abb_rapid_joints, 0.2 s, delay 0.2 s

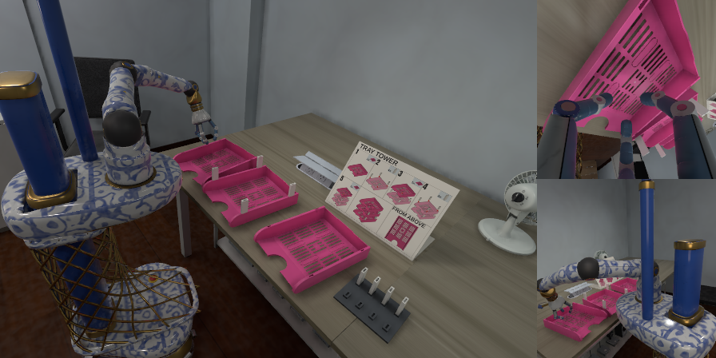R joints -89 76 -63 78 42 66 87, 433 360 114, 21 -38 -90, 48 -77 43, 46, tips 0 -31 146, 27 15 147, -26 15 146. Torso joints 573. Base. Camera 47 -951 822, 41 72 -56, 89 -44 10
MoveAbsJ [-88.5,75.7,-63.5,78.4,41.7,65.5,86.9], vmax, fine, tool0;
g_MoveTo 45.6;
Set_thumb [0.0,-30.9,146.4];
Set_index [27.0,15.4,146.7];
Set_middle [-26.4,15.1,146.4];
Set_torso [573.0];
Set_base [0.0,0.0,0.0];

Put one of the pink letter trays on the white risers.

MoveAbsJ [-84.6,81.9,-63.3,61.7,42.2,77.3,105.4], vmax, fine, tool0;
g_MoveTo 45.1;
Set_index [26.7,15.8,146.7];
Set_middle [-25.7,14.5,146.4];
Set_base [0.0,0.2,0.0];
